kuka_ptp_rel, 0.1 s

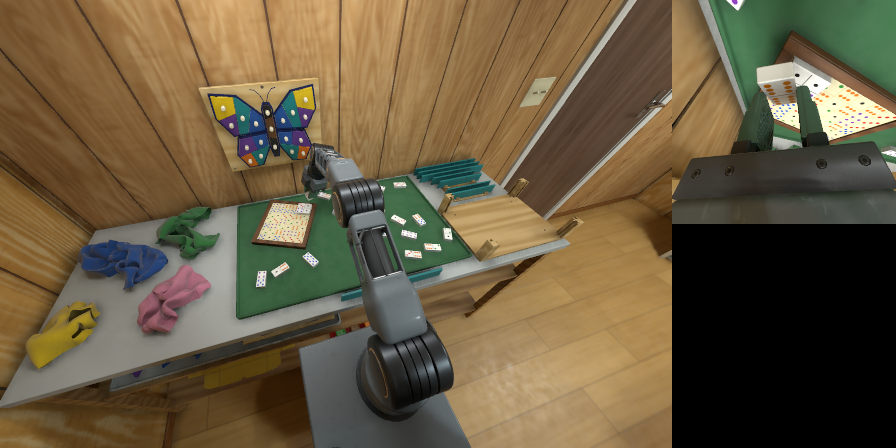R joints 0 59 50 16 61 68, 713 46 103, 19 25 -95, -94 -23 -25, 27. Torso joints 484. Base. Camera 16 144 689, 64 -19 -75, -28 -96 0

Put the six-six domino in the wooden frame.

PTP_REL {A1 -0.88, A2 2.02, A3 -2.65, A4 2.64, A5 0.35, A6 7.67}
GRIP(16.8)
